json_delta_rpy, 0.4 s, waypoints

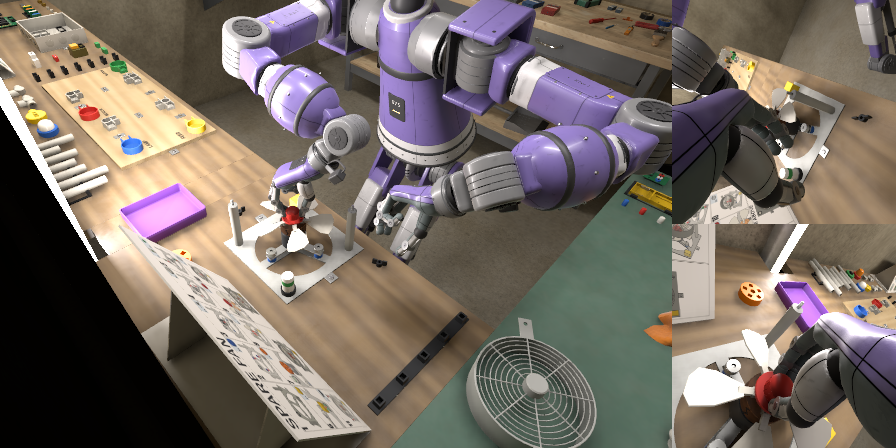R 422 42 113, 0 1 -100, 58 -82 -1, 21, tips 13 29 124, 22 65 125, 8 64 125, -10 40 62. L 391 283 193, 39 -13 -91, 32 95 0, 39, tips 15 -20 124, 24 -74 125, 6 -74 125, -10 -40 66. Base. Camera 841 566 727, -52 -49 -70, -72 70 4

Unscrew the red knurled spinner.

{"right": {"position": {"x": 0.5, "y": 0.0, "z": 0.6}, "rotation": {"roll": 0.0, "pitch": 0.0, "yaw": 13.5}, "grip": 0.06, "thumb": {"thumb_x": 5.3, "thumb_y": 26.3, "thumb_z": -9.8}, "index": {"index_x": -0.6, "index_y": -14.2, "index_z": -4.0}, "middle": {"middle_x": -2.4, "middle_y": -13.1, "middle_z": -4.9}, "ring": {"ring_x": 0.0, "ring_y": 1.0, "ring_z": -4.0}}, "left": {"position": {"x": 0.2, "y": 0.1, "z": -0.5}, "grip": 0.41, "thumb": {"thumb_x": 0.0, "thumb_y": -0.1, "thumb_z": 0.0}, "index": {"index_x": 0.0, "index_y": 0.6, "index_z": 0.0}, "middle": {"middle_x": 0.0, "middle_y": -0.1, "middle_z": 0.0}, "ring": {"ring_x": 0.0, "ring_y": 0.0, "ring_z": 0.1}}, "base": {"forward": -0.5, "left": -0.2, "turn_left": 0.0}}
